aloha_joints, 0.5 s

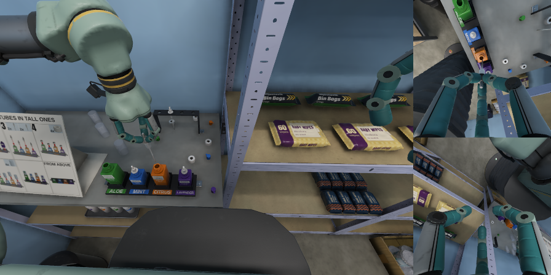R joints -29 130 89 124 -79 131 119, 228 -220 1315, 0 0 -100, -8 100 0, 45, tips 0 -31 147, 26 15 146, -26 15 146. L joints 115 44 -95 126 -104 109 57, 375 176 1123, 0 0 -100, 98 18 0, 6, tips 0 10 145, 10 -6 145, -11 -6 145. Torso joints 412. Base. Camera 102 3 1443, 65 2 -76, 4 -100 0
[2.001, 0.760, -1.660, 2.197, -1.812, 1.894, 0.993, 0.04, 0.000, 0.010, 0.145, 0.010, -0.006, 0.145, -0.011, -0.006, 0.145, -0.510, 2.269, 1.551, 2.159, -1.378, 2.282, 2.073, 0.32, 0.000, -0.031, 0.147, 0.026, 0.015, 0.146, -0.026, 0.015, 0.146, 0.412, 0.000, 0.000, 0.000]

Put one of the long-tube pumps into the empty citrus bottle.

[1.976, 0.767, -1.663, 2.222, -1.825, 1.876, 1.019, 0.00, 0.000, 0.000, 0.140, -0.003, 0.001, 0.137, 0.002, 0.001, 0.137, -0.509, 2.269, 1.552, 2.159, -1.377, 2.282, 2.074, 0.32, 0.000, -0.031, 0.147, 0.026, 0.016, 0.147, -0.026, 0.016, 0.147, 0.412, 0.000, 0.000, 0.000]
